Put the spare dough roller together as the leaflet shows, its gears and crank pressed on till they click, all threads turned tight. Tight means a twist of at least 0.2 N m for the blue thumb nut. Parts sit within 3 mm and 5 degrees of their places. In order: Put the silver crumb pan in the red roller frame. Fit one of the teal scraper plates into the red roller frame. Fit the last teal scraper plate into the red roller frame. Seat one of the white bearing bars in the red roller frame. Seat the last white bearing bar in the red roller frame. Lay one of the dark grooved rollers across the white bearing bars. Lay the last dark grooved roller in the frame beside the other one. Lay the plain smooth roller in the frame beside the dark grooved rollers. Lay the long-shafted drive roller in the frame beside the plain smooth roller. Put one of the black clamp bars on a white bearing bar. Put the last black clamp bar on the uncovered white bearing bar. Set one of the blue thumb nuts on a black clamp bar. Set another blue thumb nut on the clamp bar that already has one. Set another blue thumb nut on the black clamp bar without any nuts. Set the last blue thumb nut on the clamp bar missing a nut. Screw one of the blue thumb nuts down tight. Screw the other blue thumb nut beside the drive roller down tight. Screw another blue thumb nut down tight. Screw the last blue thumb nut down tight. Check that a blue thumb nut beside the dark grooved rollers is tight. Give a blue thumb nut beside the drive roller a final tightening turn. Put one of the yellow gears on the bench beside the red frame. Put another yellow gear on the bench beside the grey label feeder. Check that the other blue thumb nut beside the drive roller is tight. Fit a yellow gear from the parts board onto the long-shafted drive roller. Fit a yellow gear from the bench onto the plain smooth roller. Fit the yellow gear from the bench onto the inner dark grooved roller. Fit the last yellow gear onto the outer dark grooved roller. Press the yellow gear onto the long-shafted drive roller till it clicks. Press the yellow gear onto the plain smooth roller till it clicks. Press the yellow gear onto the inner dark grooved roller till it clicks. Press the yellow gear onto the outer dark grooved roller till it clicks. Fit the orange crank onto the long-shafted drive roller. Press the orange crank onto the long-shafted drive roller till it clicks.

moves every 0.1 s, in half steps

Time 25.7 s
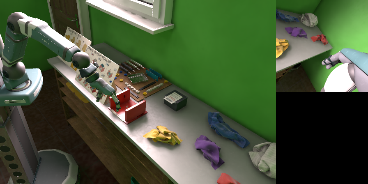C536 R465668457500600500587500451096t515488623i521606624m504606625e363592508

hold
R500496500
R500484500e500484500
R500468500e500466500
R500454500e500454500
R500446500e498454501
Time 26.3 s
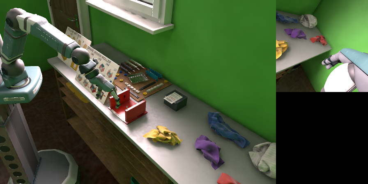C536 R465664457500600500587500451096t515488623i521606624m504606625e363586508

R500446500e498456501
R500452500e500458500
R500460500e500458500
R500460500e500458500
R500458500e500458500
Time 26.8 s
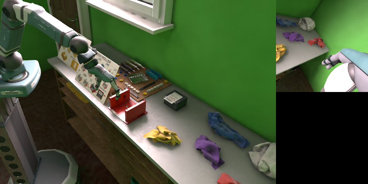C536 R465650457500600500587500451096t515488623i521606624m504606625e363575509

R500460500e500458500
R500460500e500458500
R500466500e502458499
R500478500e502466499
hold
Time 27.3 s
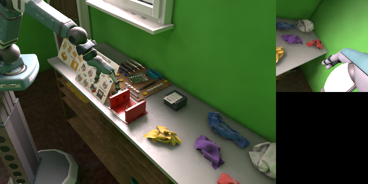C536 R465641457500600501587500451096t515488623i521606624m504606625e363564508

hold
hold
hold
hold
E502507
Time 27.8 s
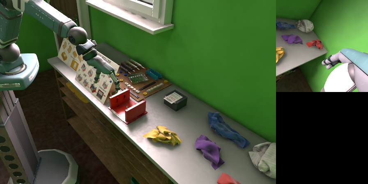C536 R465641457500600500587500451096t515488623i521606624m504606625e364564508

E510530
E521561
E530587
E533593
E527576
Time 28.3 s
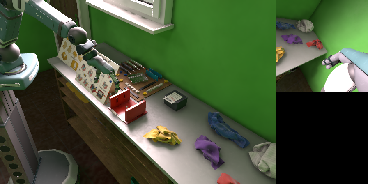C536 R465641457500600500587500451096t515488623i521606624m504606625e364564508

hold
hold
hold
hold
hold
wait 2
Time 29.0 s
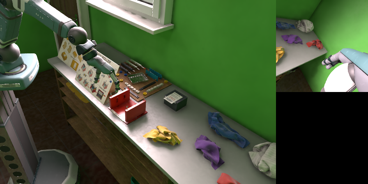C536 R465641457500600500587500451096t515488623i521606624m504606625e364564508

B500500497
B500500488
B500500474
R499500497 B500500459
B500500447
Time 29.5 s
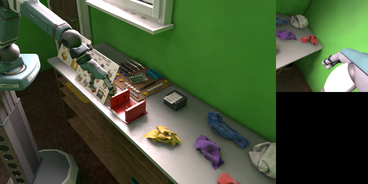C536 R460641447500600500584500446096t515488623i521606624m504606625e362564505

R499500497 B500500437
R499498497 B500500429
B500500423
B500500421
B500500422
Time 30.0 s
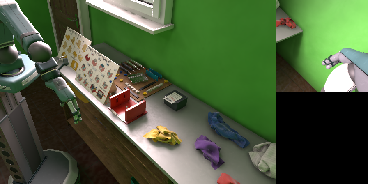C536 R432641408500600500565500424096t515488623i521606624m504606625e355564493

B500500426
B500500433
B500500443
B500500454
R500500502 B500500468
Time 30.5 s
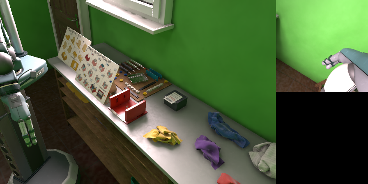C536 R404641386500600500548500412096t515488623i521606624m504606625e346564484

B500500482
R502500502 B502500495
R502500502 B509500500
B519500501
B529500501
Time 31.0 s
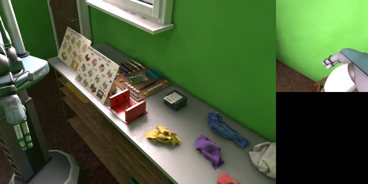C536 R406640383501600500547500412096t515488623i521606624m504606625e348564482

B538500501
B547500501
B555500500
B561500500
B567500500
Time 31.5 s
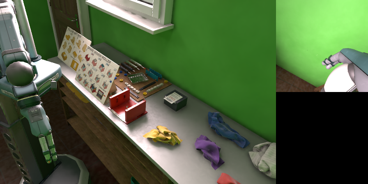C536 R430641370501600500547500412096t515488623i521606624m504606625e370564470

B570500501
B572500501
B573500501
B572500500
B570500500
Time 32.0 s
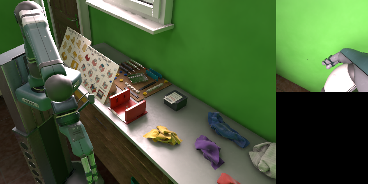C536 R460641354500600500547500412096t515488623i521606624m504606625e403564453

B565500500
B561500501
B554500501
B546500500
B538500500
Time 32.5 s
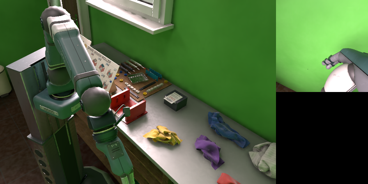C536 R489641339500600500547500412096t515488623i521606624m504606625e429564439

B529500500
B519500500
hold
B501500505
B499500516
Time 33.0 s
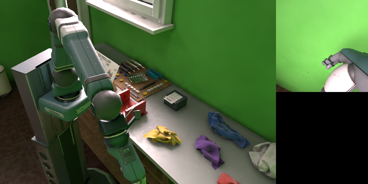C536 R495641337501600500548500412096t515488623i521606624m504606625e437564435

B500500530
R506502501 B500500542
B500500552
B500500561
R498498502 B500500570
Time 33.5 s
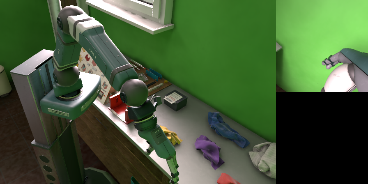C536 R519641356501600500562500422096t515488623i521606624m504606625e443564441

B500500576
B500500580
B500500581
B500500581
B500500579
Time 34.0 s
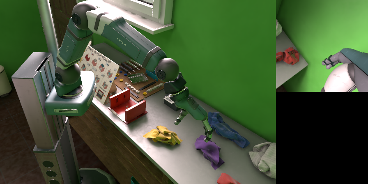C536 R547641389500600501580500440096t515488623i521606624m504606625e452564453

R502500501 B500500575
B500500569
B500500560
B500500550
R499500497 B500500539
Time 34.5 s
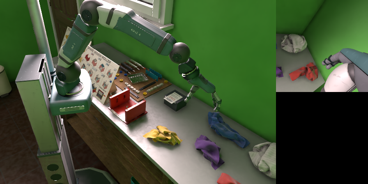C536 R564641428500600501593500462096t515488623i521606624m504606625e457564465

B500500527
B500500514
R499500497
hold
hold
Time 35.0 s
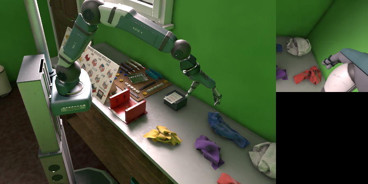C536 R566641433500600500594500465096t515488623i521606624m504606625e458564468

hold
hold
R500504500
R500516500e500516500
R500534500e500534500
R500548500e500546500
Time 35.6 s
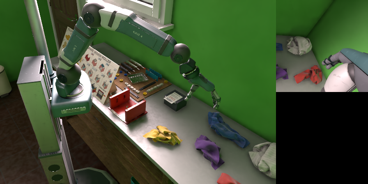C536 R566646433500600501594500465096t515488623i521606624m504606625e458567468

R500552500e501546498
R500550500e501544498
R500544500e500542500
R500542500e500542500
R500542500e500542500
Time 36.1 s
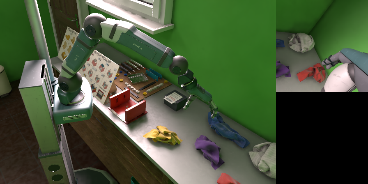C536 R566657433500600500594500465096t515488623i521606624m504606625e458579468

R500540500e500542500
R500536500e497542501
R500524500e496538502
hold
hold
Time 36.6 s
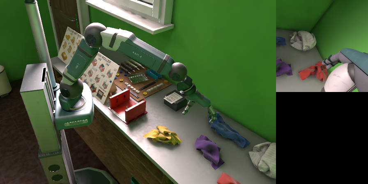C536 R566664433500600500594500465096t515488623i521606624m504606625e457588468

hold
hold
hold
R496502531497488505500t500508501i500493501m500492500
R492502565492474509500t500512501i500488501m500488500
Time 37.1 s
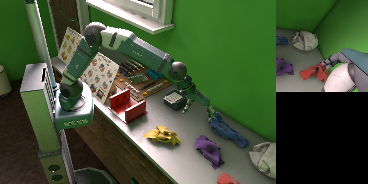C536 R566665435499600500595501468096t515490624i521604625m504605625e457588469

R487500602488460514500t500513501i500486501m500488500
R481500625486452517500t500512500i500489500m500488500
R474500635485446519500t500512500i500489500m500488500
R465502638483442518500t500512500i500489500m500488500
R457500638483440518500t500512500i500489500m500488500
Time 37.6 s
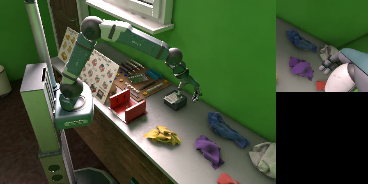C536 R560665464489598484599513510060t515510624i521583626m504584625e453584477

R449502637484440516500t500511500i500488500m500488500
R441502634484438516500t500510500i500488500m500488500
R436502630483436515500t500509500i500487500m500488500
R427502627483432515500t500509500m500488500
R419502624483430515500t500510500i500493500m500495500
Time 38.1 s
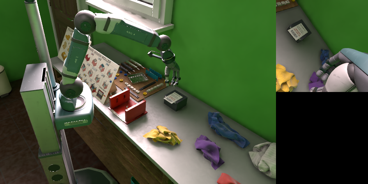C536 R542665498493592461572532561024t515526625i521565626m504564626e445581485

R410500618483430515500t500504500m500495500
R403502611483428515500t500504500m500498500
R395502605483426515500t500502499i500497499m500497499
R388502598482424512500t501508498i500494498m500497499
R383506587482420512500t500502500i500500499m500500499
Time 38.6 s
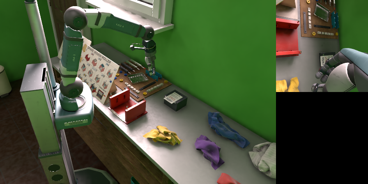C536 R518665522514584448517549585011t516534623i521558624m504560625e434579489

R378516577482418512500i500502500m500501500
R384542564481420514500i500503501
R397572549484426513500
R424604533485438512500
R451624520489452509500
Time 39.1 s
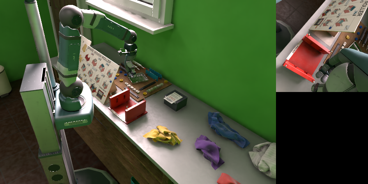C536 R496678534537580453463559572014t515533624i521561625m504561625e429578491

R474634509493466507500
R488634504494476506500
R494634501495480504500
R497626501495482504500
R498604499498486503500
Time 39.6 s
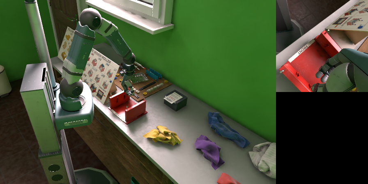C536 R492713536543580458445560558014t515533624i521561625m504561625e446585507

R498576499499490502500
R498542499499494502500
hold
hold
hold
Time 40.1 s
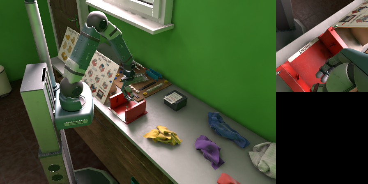C536 R492723536544580459441560554014t515533624i521561625m504561625e452590512

hold
R503520495
R504538491501500498500
R506546487
R509540487
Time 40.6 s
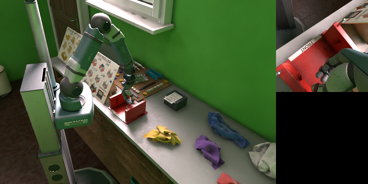C536 R493730534544580459441560554014t515533624i521561625m504561625e456593514

R513526485
R515512481
R516504480
R517502478t500495501
R521502476t501490502
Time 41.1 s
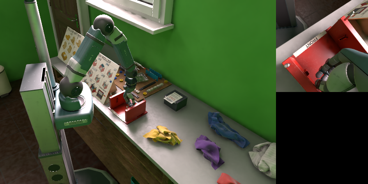C536 R496732530545580459442560554001t515546620i521561625m504561625e460595514

R522502474t501485504
R525504471t501478506
R523504470t501474508
R521506473t502469509
R514504483t502466508
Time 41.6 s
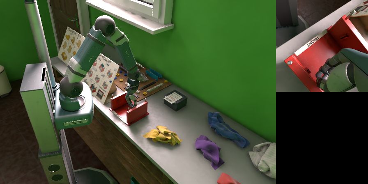C536 R499732526545580459441560554000t515549619i521561625m504561625e462595511

R503500495t502463508
R498494503t502460507
R498476503t502460506
R500462500t501463503
R501456498t501466502
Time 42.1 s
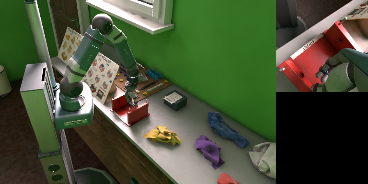C536 R498727528545580459442560554025t517522626i521561625m504561625e459593511

R501460498
R499476502t498510500
Rt498525499
R499498502t498525498
Rt500515498
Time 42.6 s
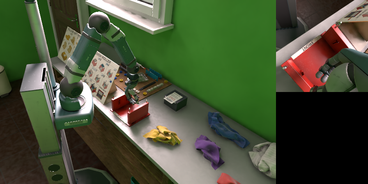C536 R498723528544580459442560554019t515528625i521561625m504561625e455590508

R501500503500498500500
R509500526500490500500
R522500553500482500500
R533500583500472500500
R536500604500464500500
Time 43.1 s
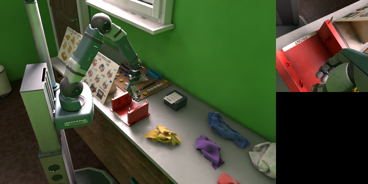C536 R504723541550580467434560545014t515532625i521561625m504561625e457593513

R533500616500462500500
R527500620500460500500
R519500622500460500500
R512500624501462498500
R505500624501462498500
